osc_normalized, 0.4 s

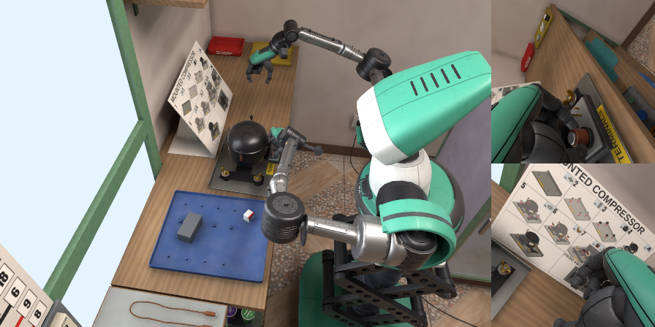R 486 -476 1039, -1 0 -100, 100 0 -1, 30, tips 15 16 125, 15 78 125, 6 44 74, -10 40 66, -21 39 59. L 396 -242 900, 37 -7 -93, 5 100 -6, 9, tips 14 -30 124, 15 -63 125, 7 -43 67, -10 -42 59, -21 -40 54. Base. Camera 374 719 1848, 9 -68 -73, -99 -14 0

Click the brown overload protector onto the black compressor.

[0.000, 0.000, 0.000, 0.000, 0.000, 0.000, 0.36, 0.000, 0.000, 0.000, 0.000, 0.000, 0.000, 0.000, 0.000, 0.000, 0.000, 0.000, 0.000, 0.000, 0.000, 0.000, 0.002, 0.012, -0.012, 0.000, 0.000, 0.000, 1.00, 0.008, -0.027, -0.006, 0.006, 0.016, -0.001, 0.001, -0.004, -0.007, 0.001, 0.001, -0.005, 0.000, 0.000, 0.000, 0.000, 0.000, 0.000]
